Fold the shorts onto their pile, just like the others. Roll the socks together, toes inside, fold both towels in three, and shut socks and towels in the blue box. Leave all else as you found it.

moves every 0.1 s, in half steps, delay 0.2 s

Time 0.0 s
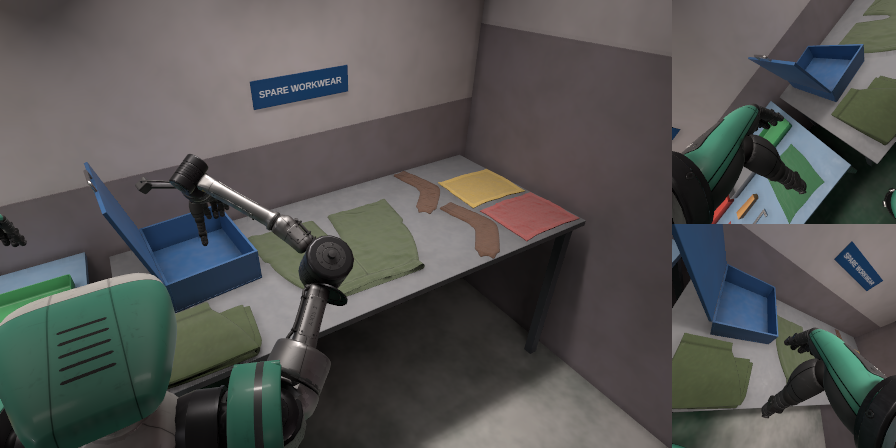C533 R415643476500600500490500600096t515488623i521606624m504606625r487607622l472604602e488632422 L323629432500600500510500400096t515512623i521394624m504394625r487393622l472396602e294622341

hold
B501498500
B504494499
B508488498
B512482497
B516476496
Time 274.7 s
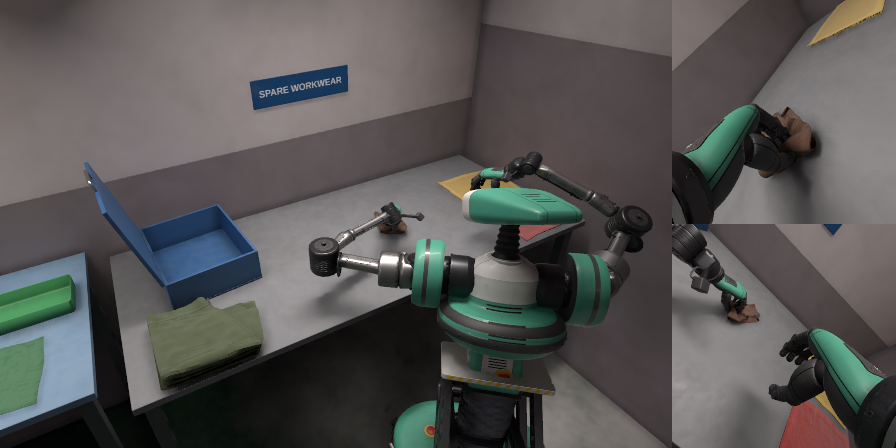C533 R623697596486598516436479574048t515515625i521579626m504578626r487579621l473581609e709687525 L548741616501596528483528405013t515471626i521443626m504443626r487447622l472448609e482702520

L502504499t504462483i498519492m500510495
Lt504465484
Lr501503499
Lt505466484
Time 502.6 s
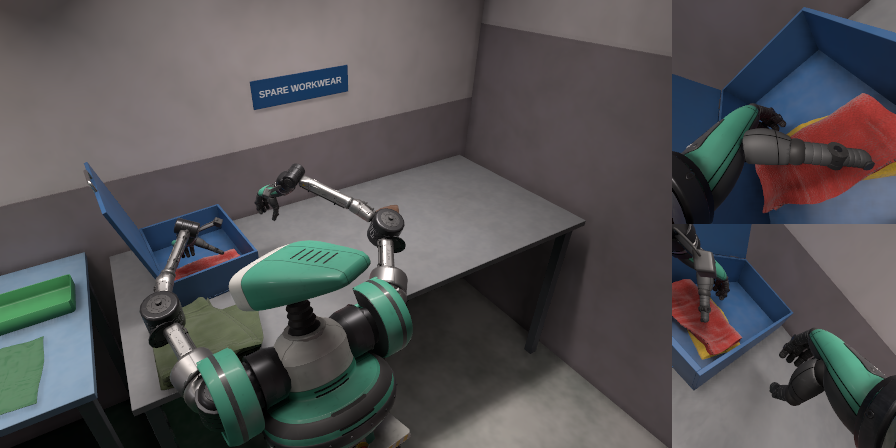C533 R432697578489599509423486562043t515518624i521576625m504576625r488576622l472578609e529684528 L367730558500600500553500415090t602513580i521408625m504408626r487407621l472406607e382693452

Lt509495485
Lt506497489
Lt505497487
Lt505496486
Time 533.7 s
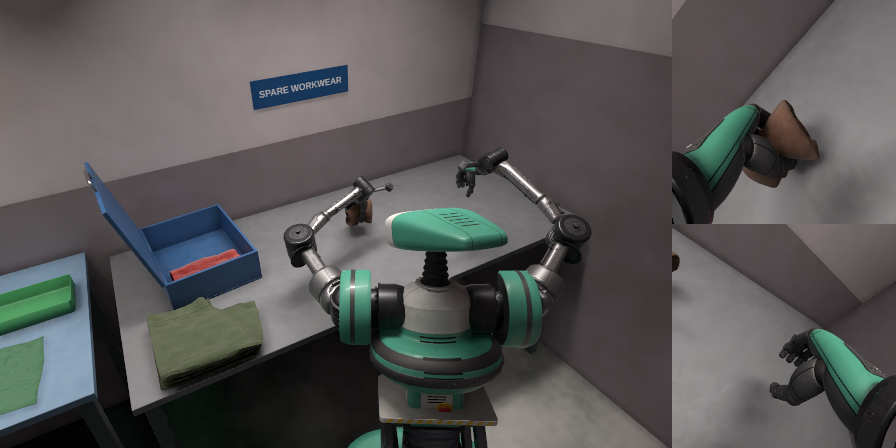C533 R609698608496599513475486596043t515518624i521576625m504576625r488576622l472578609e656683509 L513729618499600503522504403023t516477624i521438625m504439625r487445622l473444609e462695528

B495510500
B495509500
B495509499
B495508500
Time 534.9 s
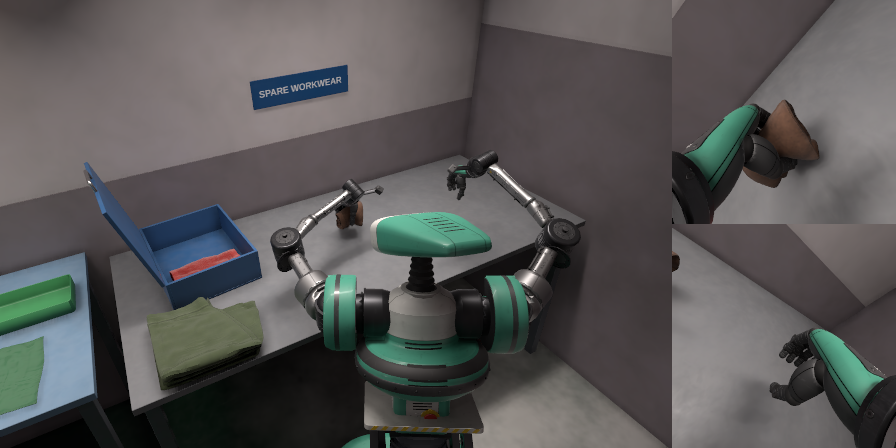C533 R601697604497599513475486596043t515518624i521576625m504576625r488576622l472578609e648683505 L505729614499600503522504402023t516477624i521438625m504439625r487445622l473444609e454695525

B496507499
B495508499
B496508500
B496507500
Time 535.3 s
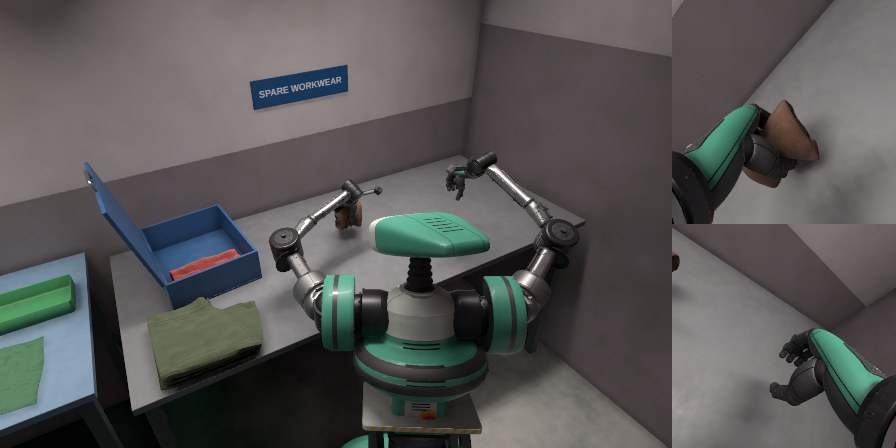C533 R599697603496599513476486596043t515518624i521576625m504576625r488576622l472578609e646683504 L503729613499600503522504402023t516477624i521438625m504439625r487445622l473444609e452695524

B497505500
B498503500
hold
hold
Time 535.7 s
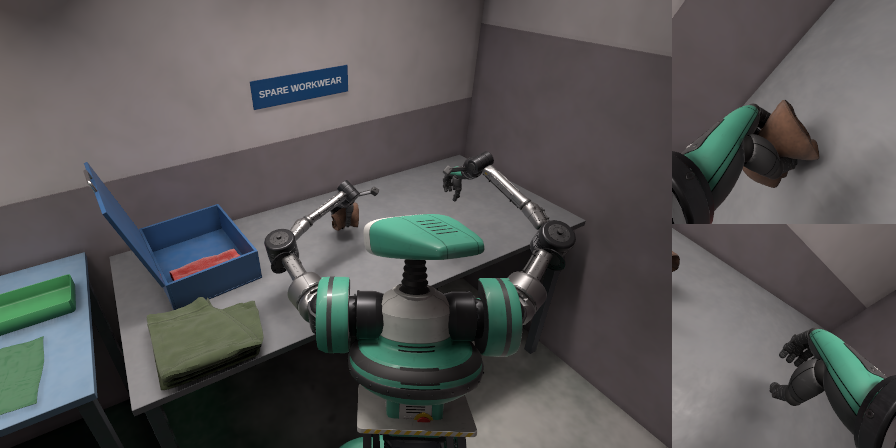C533 R596697601497599513476486596043t515518624i521576625m504576625r488576622l472578609e643683503 L500729612499600503522504402023t516477624i521438625m504439625r487445622l473444609e449695522

hold
L490492497500498500500
L478484493503496500500
L465474493503496500500
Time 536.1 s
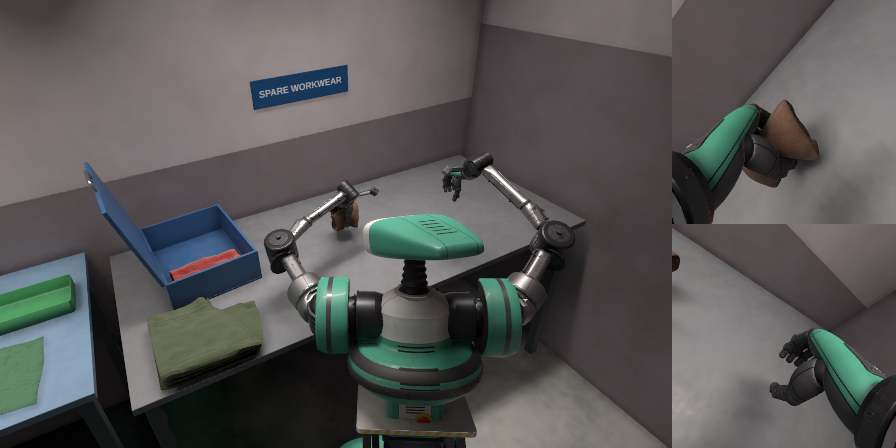C533 R596698601496599513476486596043t515518624i521576625m504576625r488576622l472578609e643683503 L499729612498600503522503403023t516477624i521438625m504439625r487445622l473444609e449695522

L457472491503494500500
L451466490503494500500
L446466490504492502500
L443464489504492502500
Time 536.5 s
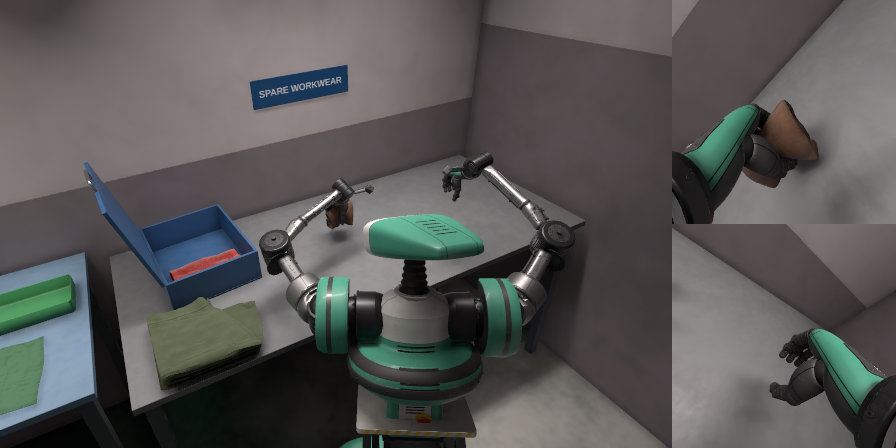C533 R596697601496599513476486596043t515518624i521576625m504576625r488576622l472578609e643683503 L491724610498600505526506404023t516477624i521438625m504439625r487445622l473444609e444694519

L442466487503492500500
L440468489504492499500e470488475
L440470489506492501500
L441472490504492502500
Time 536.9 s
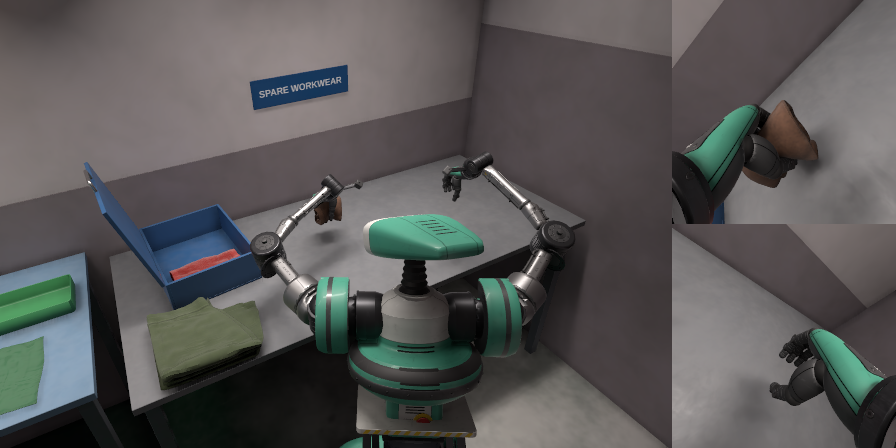C533 R596697601496599513476486596043t515518624i521576625m504576625r488576622l472578609e643683503 L481718608497600508531508405023t516477624i521438625m504439625r487445622l473444609e438692514

L439474490504492502500
L439476490503492500500
L439478490503492500500
L440478491503492500500
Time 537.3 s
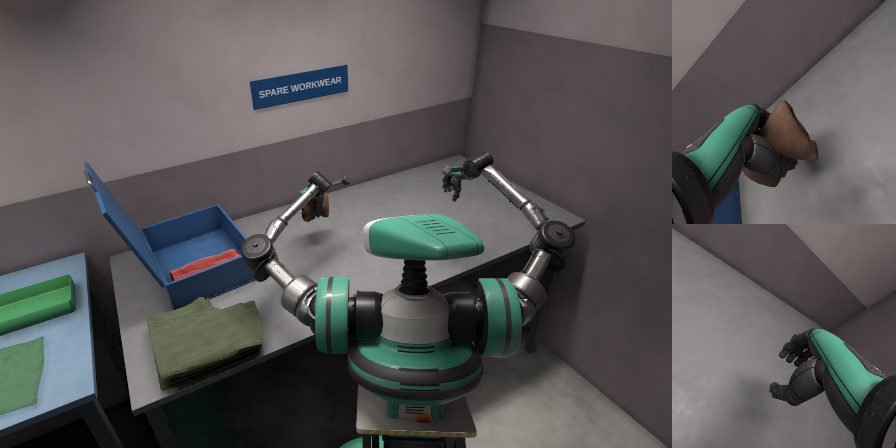C533 R596697601496599513476486596043t515518624i521576625m504576625r488576622l472578609e643683503 L469712606496599511536512407023t515477624i521438625m504439625r487445622l473444609e433692509

L437480491504492502500
L437480491502492503500
L435480492501492502500e483496480
L435480492501492502500e484494477
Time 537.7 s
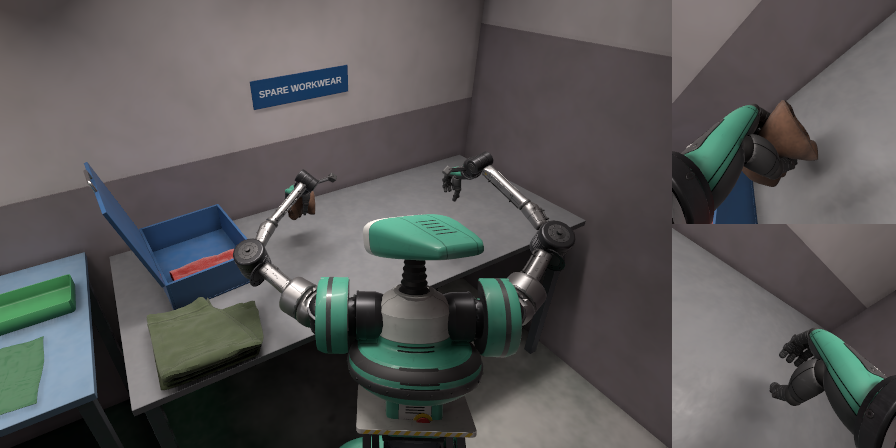C533 R596697601496599513476486596043t515518624i521576625m504576625r488576622l472578609e643683503 L456708605494599513541514410023t515477624i521439625m504439625r487445622l473444609e429692505

L435482492503492500500e483498476
L435480492504492502500
L434488490502492503500
L435488492501492502500
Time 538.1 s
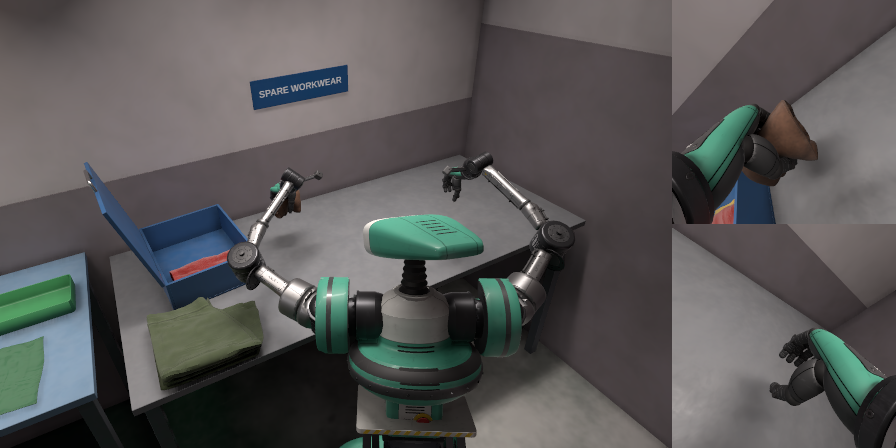C533 R596697601496599513476486596043t515518624i521576625m504576625r488576622l472578609e643683503 L441704603493599514546516413023t515477624i521439625m504439625r487445622l473444609e426691501

L434488493503492500500
L434490490503492500500
L433492489504492502500
L436494489502492503500
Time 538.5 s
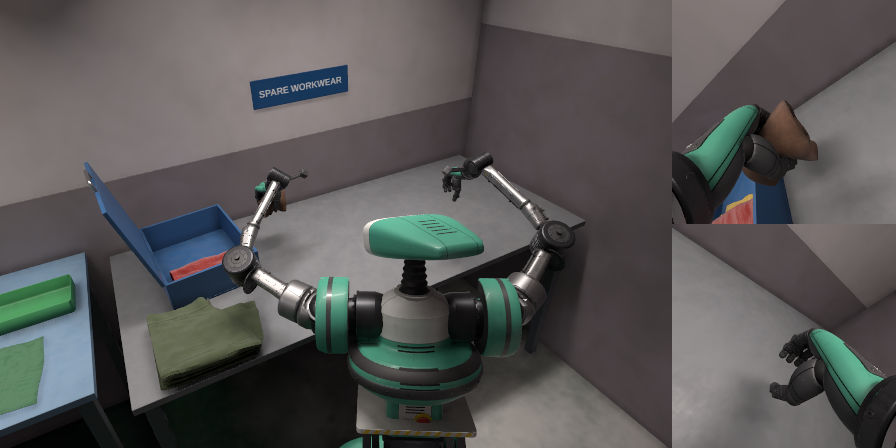C533 R596698601496599513476486596043t515518624i521576625m504576625r488576622l472578609e643683503 L428702601491598515551517415023t515477624i521439625m504439625r487445622l473444609e423692497

L436496489501494502500
L432498487501494502500
L428500485501494502500
L425500485501492502500e489498481
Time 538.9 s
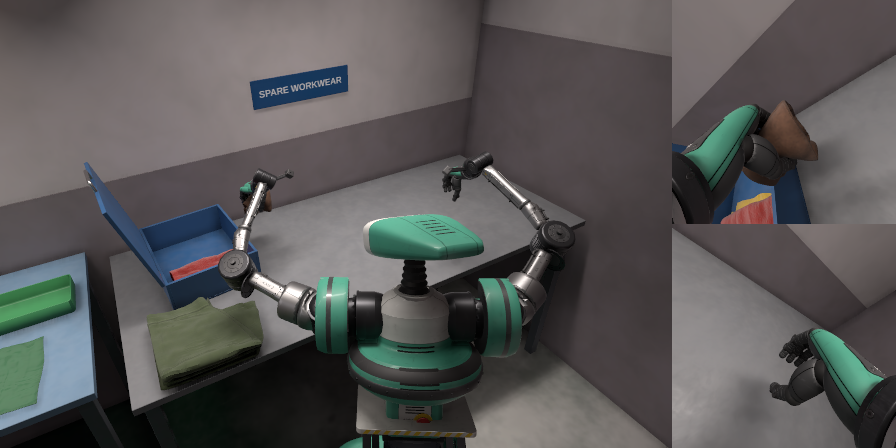C533 R596697601496599513476486596043t515518624i521576625m504576625r488576622l472578609e643683503 L416701600490598516554519418023t515476624i521439625m504439625r487445622l473444609e421693494

L425500485503492500500
L424498483503494500500
L421502483501494502500
L421502483501494502500
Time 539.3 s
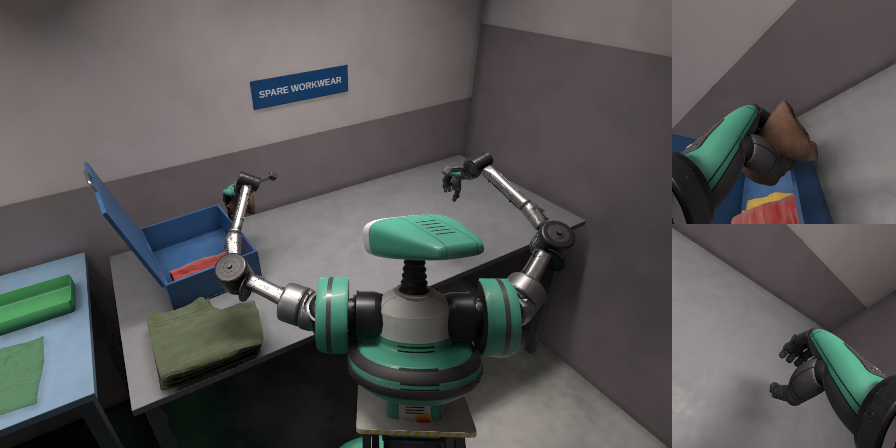C533 R596698601496599513476486596043t515518624i521576625m504576625r488576622l472578609e643683503 L399702596488598517558520421023t515476624i521439625m504439625r487445622l473444609e419693490

L424502483501494502500
L427500484501494502500
L430502484501492502500
L435502485501492502500
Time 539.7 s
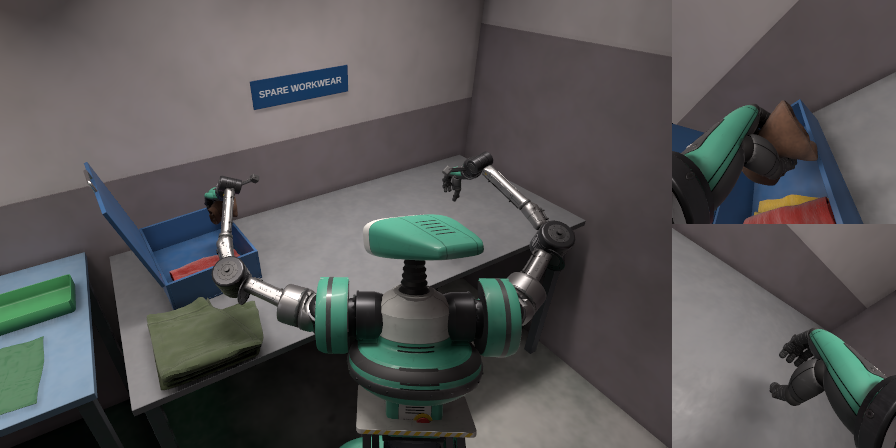C533 R596697601496599513476486596043t515518624i521576625m504576625r488576622l472578609e643683503 L384702593487598516561521424023t515476624i521439625m504439625r487445622l473444609e419694489

L440504484501494502500
L446504487501494502500
L452506488501494502500
L461508491500494500500
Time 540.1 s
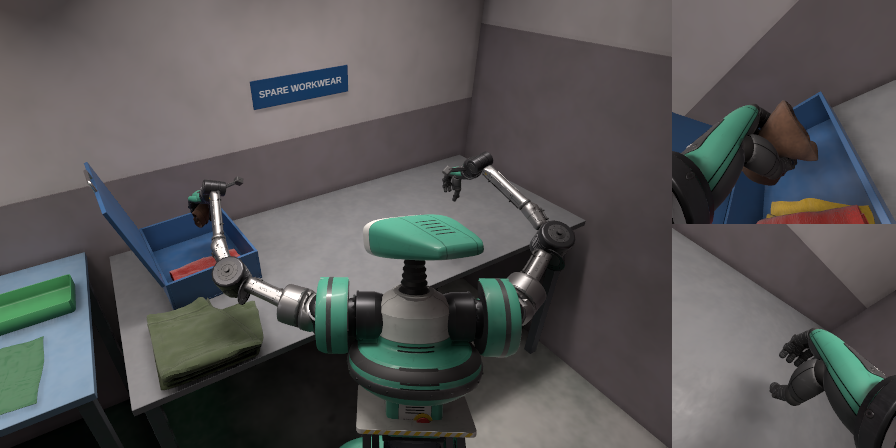C533 R596697601496599513476486596043t515518624i521576625m504576625r488576622l472578609e643683503 L371703590486598517564522427023t515476624i521439625m504439625r487445622l473444609e419694489

L468512493500494500500
L478526496
L483542497500496500500
L489544498
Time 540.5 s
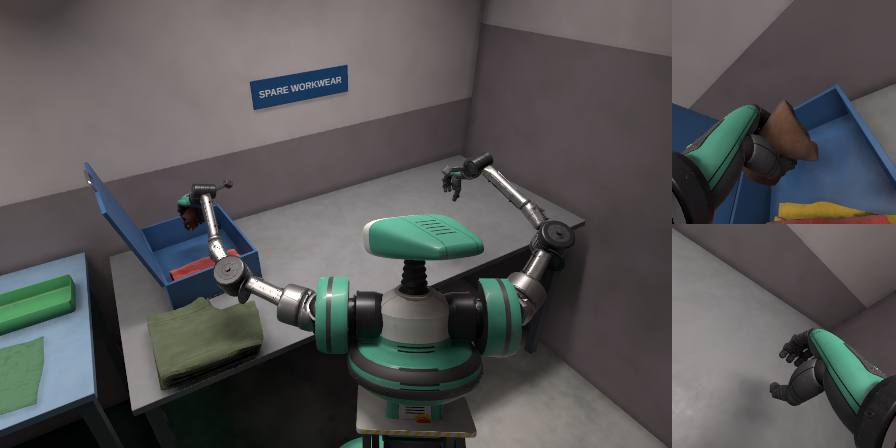C533 R596697601496599513476486596043t515518624i521576625m504576625r488576622l472578609e643683503 L364706589485598516567522429023t515476624i521439625m504439625r487445622l473444609e419694490

L493538497499498498500e494504492
L497522500i500502500
L499506498
hold
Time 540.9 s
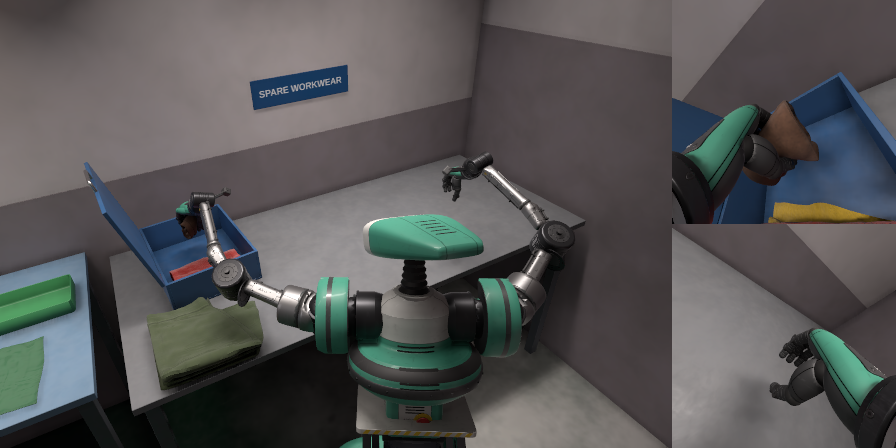C533 R596697601496599513476486596043t515518624i521576625m504576625r488576622l472578609e643683503 L362714588486598515568521430022t515476624i521439625m504439625r487445622l473444609e418696489

Lt500497500m500501500
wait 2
Lt500496500i500502500m500502500r501502500l500501500
hold
Li500503500r500502500l500502500
Lt500495499i500504499m500502499r500503500
Ll500502500
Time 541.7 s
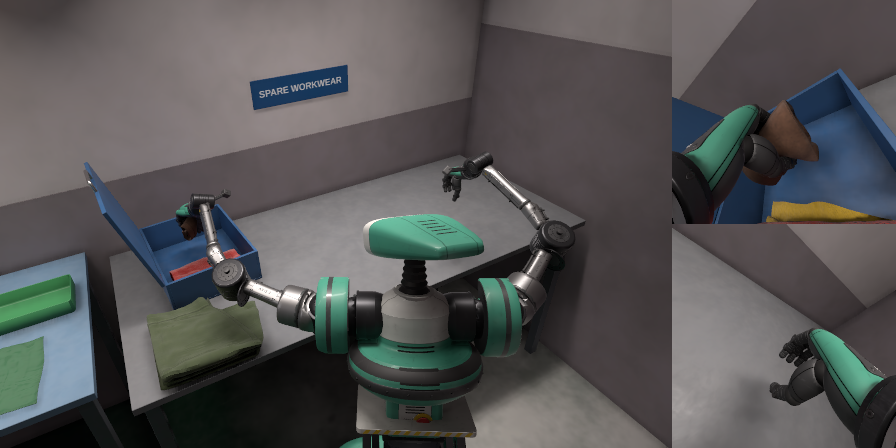C533 R596697601497599513476486596043t515518624i521576625m504576625r488576622l472578609e643683503 L362714588486598515568521430019t514476625i522441626m504441625r487447622l473446610e418696488

L500502500
L498506501m500502500
L497508502
L498510504499498498500
L498510504
L498510504
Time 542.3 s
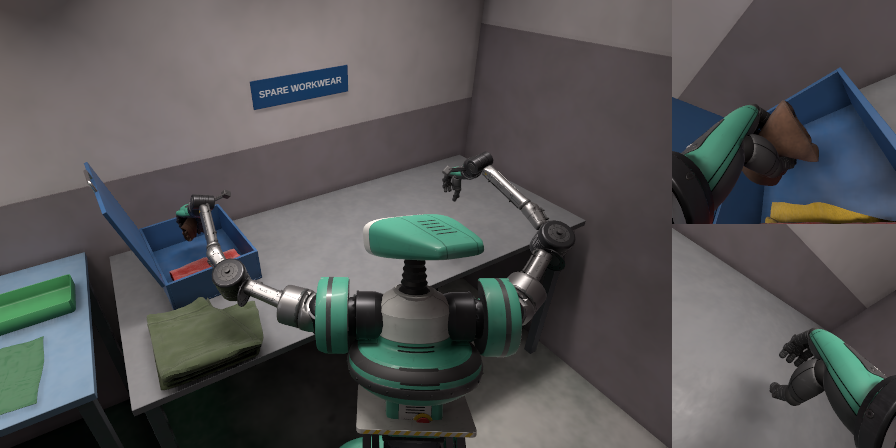C533 R596697601497599513476486596043t515518624i521576625m504576625r488576622l472578609e643683503 L362715589486598515568521430019t514476625i522442626m504442626r487447622l473447610e418696489

L497510502
L497510502
L498510504498498501500
L498510504
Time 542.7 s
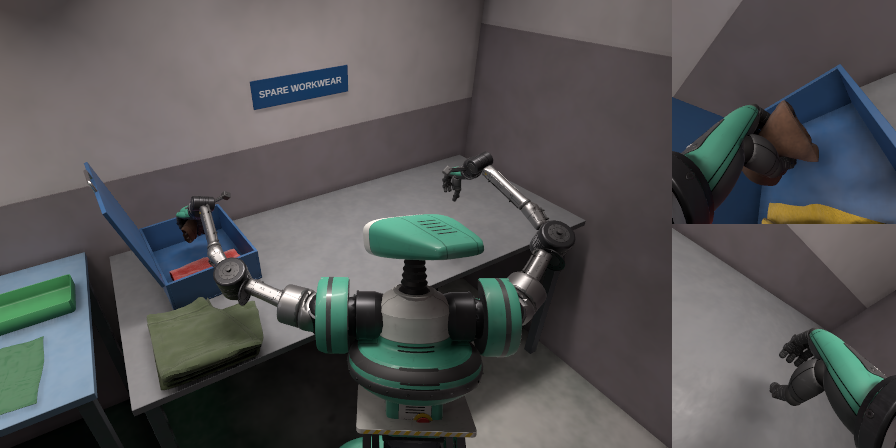C533 R596697601497599513476486596043t515518624i521576625m504576625r488576622l472578609e643683503 L361718590486598515569520430019t514476625i522442626m504442626r487447622l473447610e419696490

L498510504
L497510502
L498510501
L498510501500498500500
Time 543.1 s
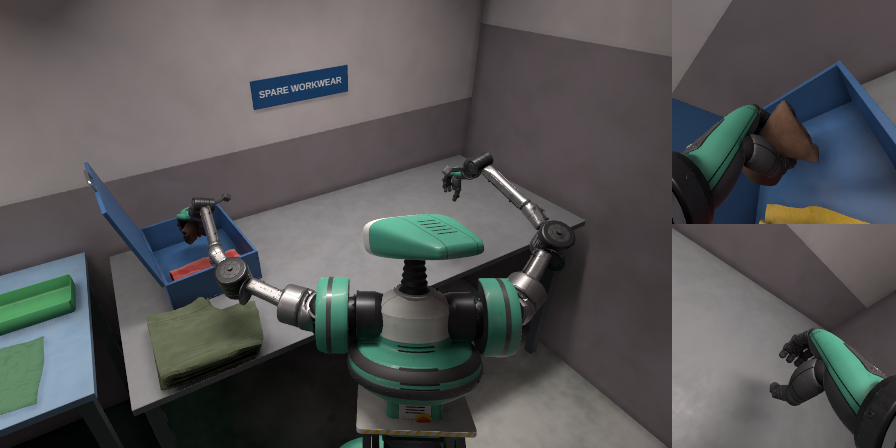C533 R596697601496599513476486596043t515518624i521576625m504576625r488576622l472578609e643683503 L361720590486598514569520431019t514476625i522442626m504442626r487447622l473447610e419697491

L498510501
L498510504
L498510504
L498510504
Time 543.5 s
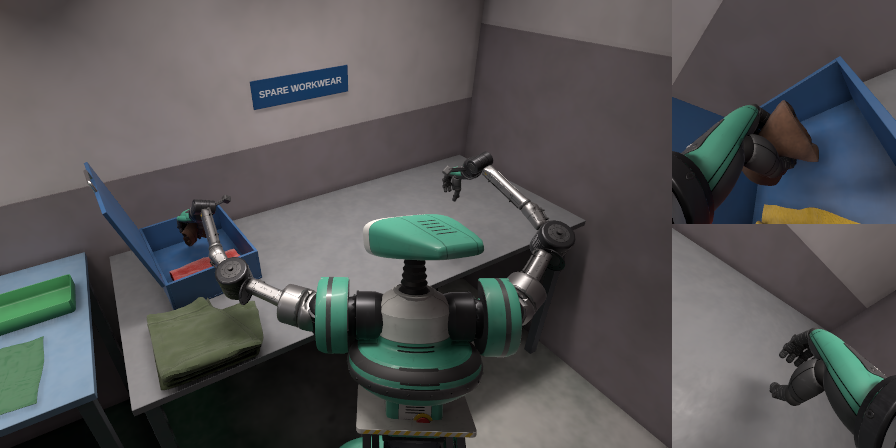C533 R596697601496599513476486596043t515518624i521576625m504576625r488576622l472578609e643683503 L360722591486598514570520431019t514476625i522442626m504442626r487447622l473447610e420697492

L498510501499498498500
L498510501
L498510501
L498510501
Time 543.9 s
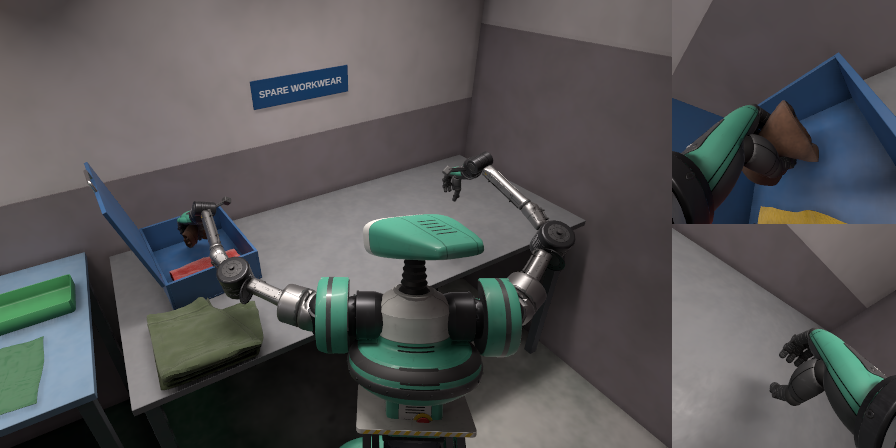C533 R596697601497599513476486596043t515518624i521576625m504576625r488576622l472578609e643683503 L360725592486598513571519432019t514476625i522442626m504442626r487447622l473447610e420698493

L498510501
L498510501
L498510501499498498500
L498510501
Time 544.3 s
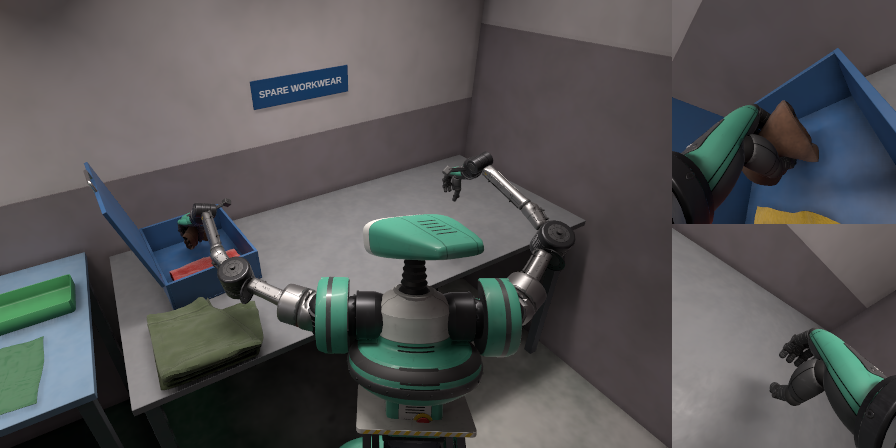C533 R596697601497599513476486596043t515518624i521576625m504576625r488576622l472578609e643683503 L360727592486598513571519432019t514476625i522442626m504442626r487447622l473447610e420698494

L500510503499500498500
L497512502
L498510501499500498500
L498510501
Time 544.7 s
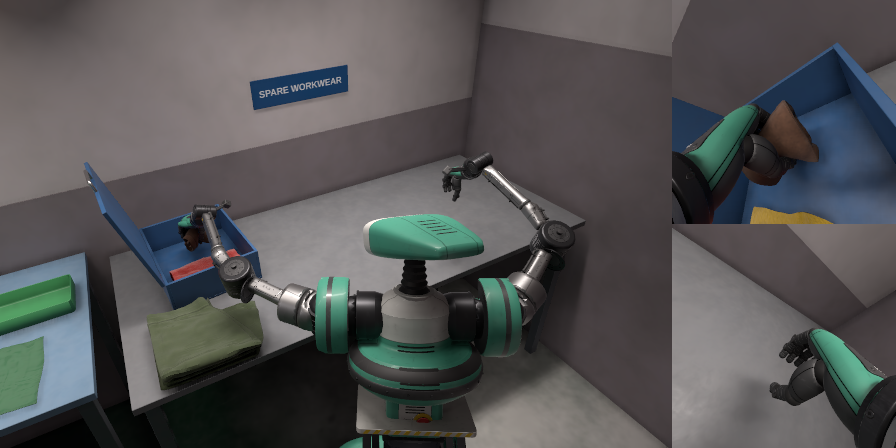C533 R596697601497599513476486596043t515518624i521576625m504576625r488576622l472578609e643683503 L359730593487598512571517432019t514476625i522442626m504442626r487447622l473447610e421699495

L500510503499500498500
L500512503
L500510503499500498500
L497510500
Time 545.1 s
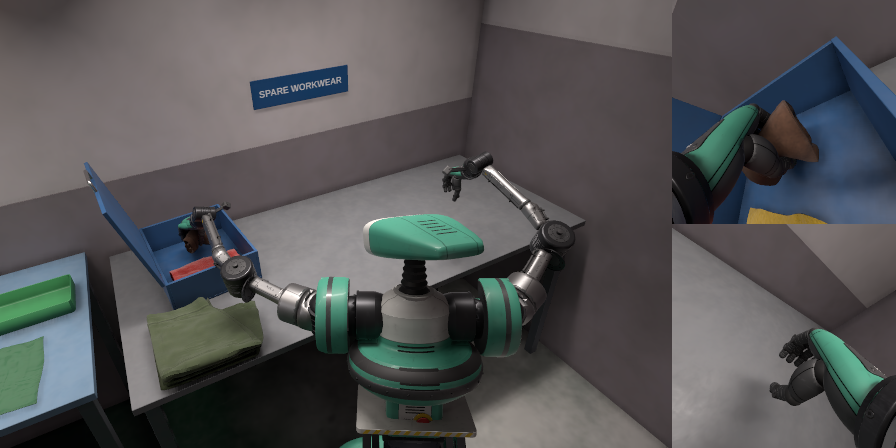C533 R596697601497599513476486596043t515518624i521576625m504576625r488576622l472578609e643683503 L359732593488599511571516432019t514476625i522442626m504442626r487447622l473447610e422699497

L500510500499500498500
L500512500497500500500
L500510500496500498500
L500510500
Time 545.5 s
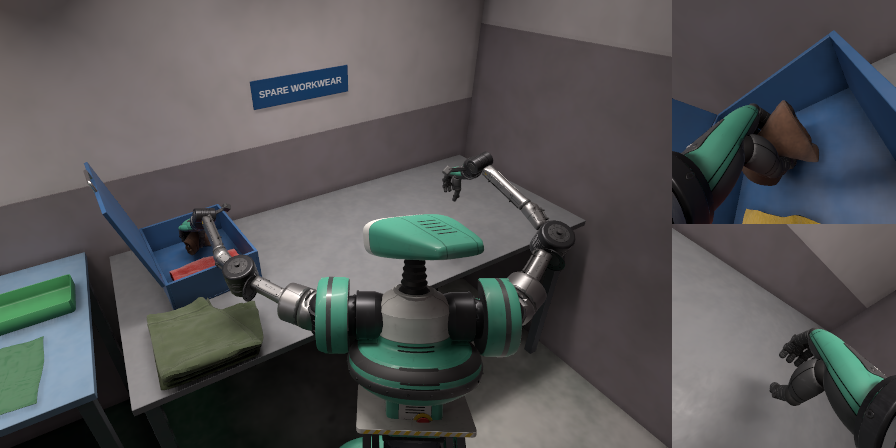C533 R596697601497599513476486596043t515518624i521576625m504576625r488576622l472578609e643683503 L359734593489599510571515431019t514476625i522442626m504442626r487447622l473447610e423700498

L500510500499500498500
L499512498
L500510500499500498500
L500510500
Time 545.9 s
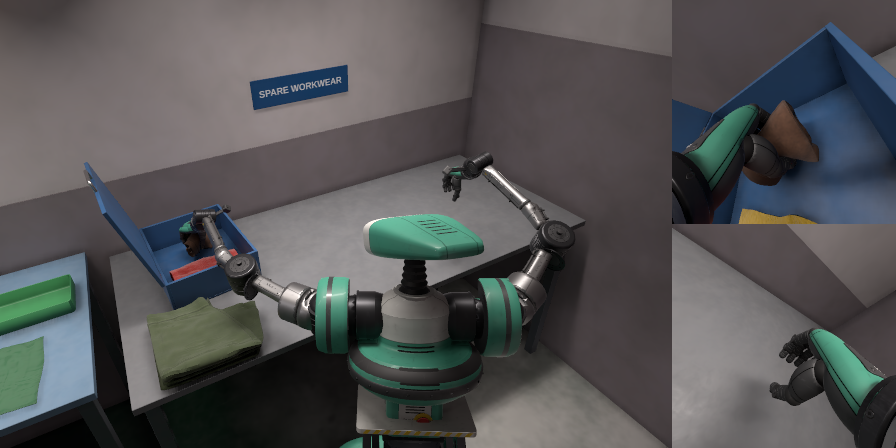C533 R596697601496599513476486596043t515518624i521576625m504576625r488576622l472578609e643683503 L359737593490599509571513431019t514476625i522442626m504442626r487447622l473447610e424700499

L500510500498500497500
L500512500
L500510500
L499508498499500498500
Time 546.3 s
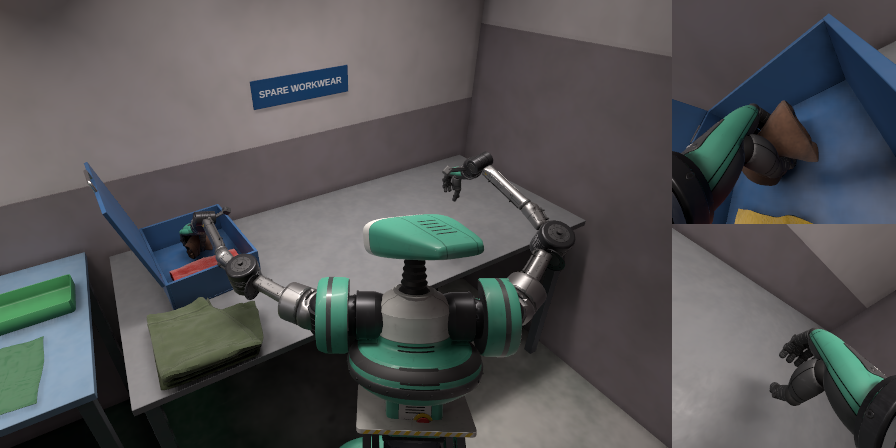C533 R596697601497599513476486596043t515518624i521576625m504576625r488576622l472578609e643683503 L359739593492599508572511431019t514476625i522442626m504443626r487448622l473447610e425701501

hold
hold
hold
hold
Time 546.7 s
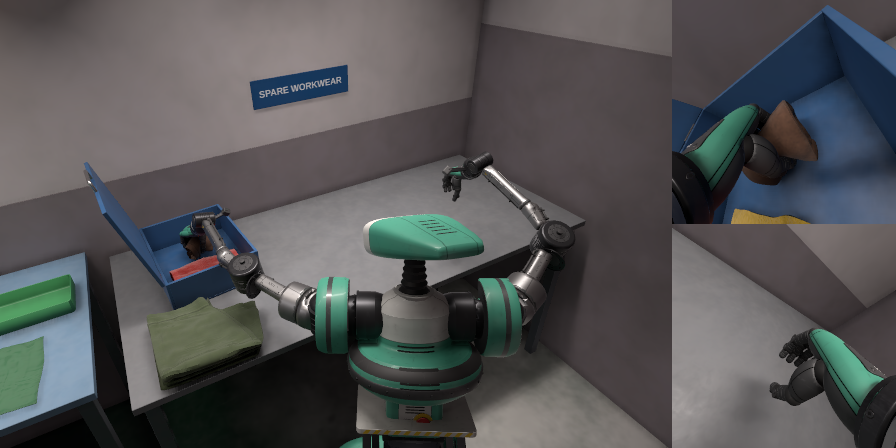C533 R596697601496599513476486596043t515518624i521576625m504576625r488576622l472578609e643683503 L359741593493599507572510431019t514476625i522442626m504443626r487448622l473447610e426701502

L500500500
hold
Lt501498500i500498501m500497501r500497501l499497501
L500500500t500514501i500480503m500484503r499480504l496479502
L501502502t500534498i500462500m500456500r499452500l497456496
L501502502499500498500t500538495i499460496m500454496r500450496l500453489
Lt501529494r501467494l503469489
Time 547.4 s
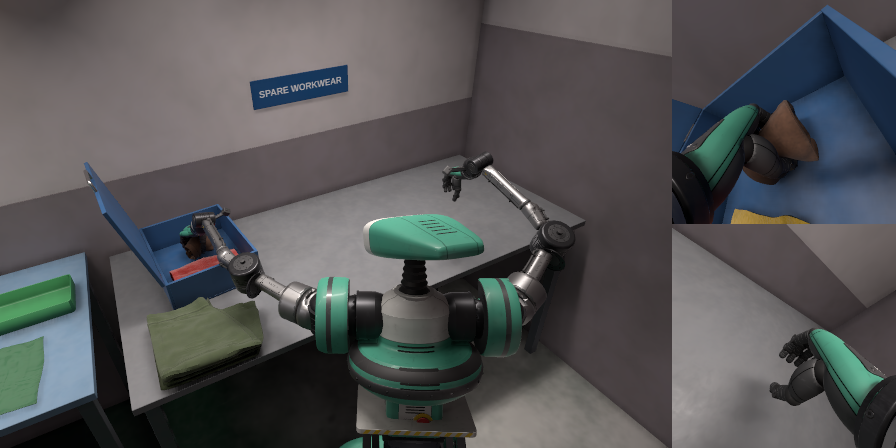C533 R596697601496599513476486596043t515518624i521576625m504576625r488576622l472578609e643683503 L359741594493599507572510431053t515490626i522421628m504423629r486425626l468424612e426701502

L499500498496498498500i500483495m500485496
Lt502504498i500491497m500494498r501493497l502495496
L500500500499500498500t500500499
L499500498499500498500t499499500r500497499
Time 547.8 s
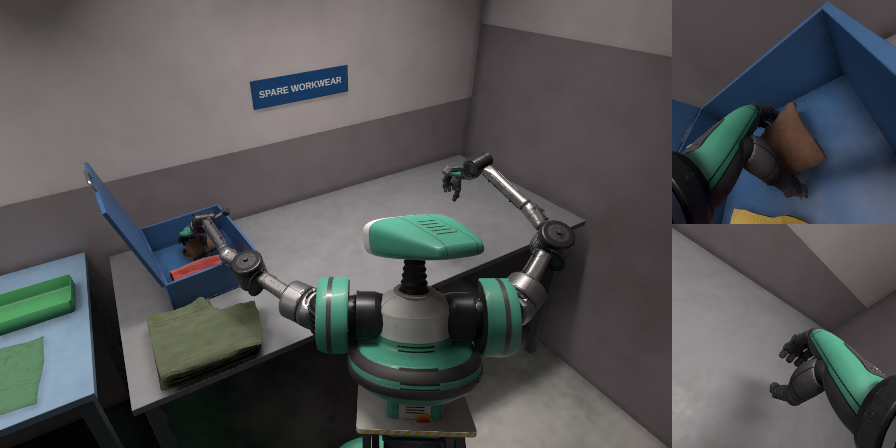C533 R596697601497599513476486596043t515518624i521576625m504576625r488576622l472578609e643683503 L359741594494600505572508431096t516518620i521391622m504389623r487391620l471393600e428700505

hold
L502498499499500498500
L502498499499500498500l500500501
L502498499499500498500e523494525
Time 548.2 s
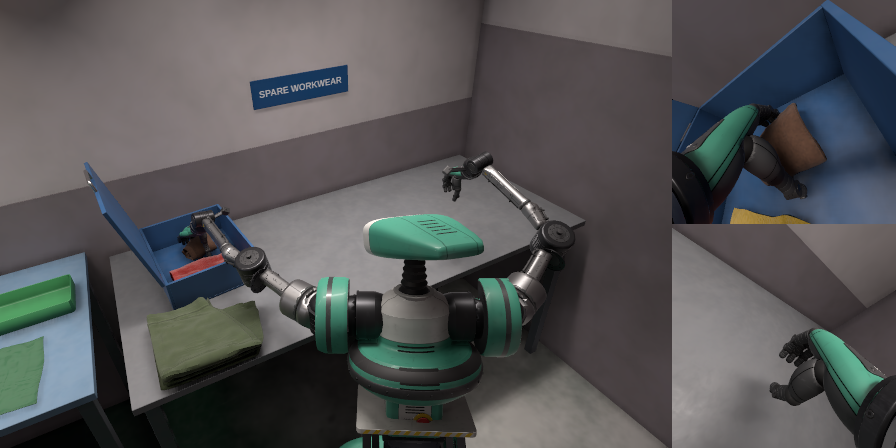C533 R596697601497599513476486596043t515518624i521576625m504576625r488576622l472578609e643683503 L359742593495600504572507431096t515517620i521389621m504388622r487388619l472391599e430700507

hold
hold
L499500498498500501500
Ll500499499
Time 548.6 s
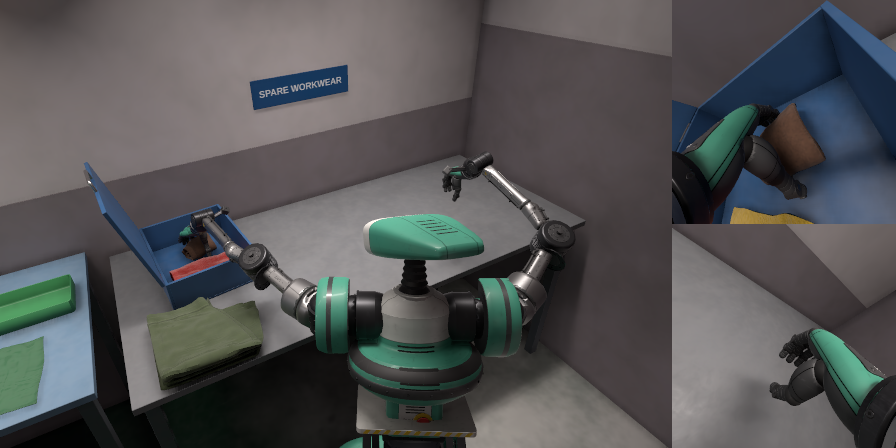C533 R596698601496599513476486596043t515518624i521576625m504576625r488576622l472578609e643683503 L359741593496600504572506431096t515517620i521389621m504388622r487388619l472391599e433699510

hold
hold
Ll499497498
hold
Le491502491
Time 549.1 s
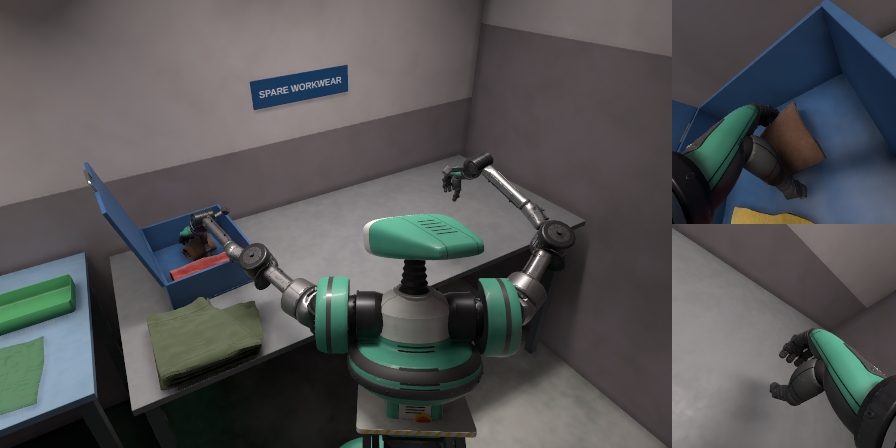C533 R596697601496599513476486596043t515518624i521576625m504576625r488576622l472578609e643683503 L359741593496600503572505431096t515517620i521389621m504388622r487388619l473393600e433699510

Ll499500500
Ll500501500
hold
L502498499l500498499
